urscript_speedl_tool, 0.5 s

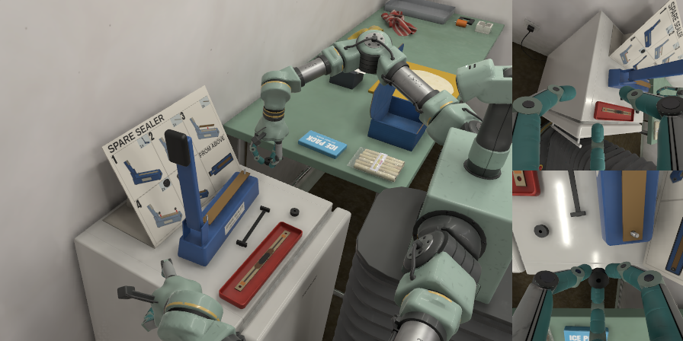R 89 845 1196, 0 100 0, -49 0 87, 22, tips 0 -17 147, 17 10 146, -17 10 146. L -112 746 607, -24 65 72, -26 -76 59, 63, tips 0 40 146, 34 -20 147, -34 -20 147. Base. Camera 968, 4 59 80, 100 -6 0

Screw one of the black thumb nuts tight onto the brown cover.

speedl(in_tool([0.085, 0.043, 0.016, 0.01, 0.00, -0.75]), a=5) # right
rq_move(242) # right
set_thumb([0.000, 0.000, 0.000]) # right
set_index([0.000, 0.000, 0.000]) # right
set_middle([0.000, 0.000, 0.000]) # right
speedl(in_tool([0.002, -0.001, 0.001, 0.00, 0.00, 0.00]), a=5) # left
rq_move(141) # left
set_thumb([0.000, 0.000, 0.000]) # left
set_index([0.000, 0.000, 0.000]) # left
set_middle([0.000, 0.000, 0.000]) # left
set_base([0.000, 0.000, 0.000])
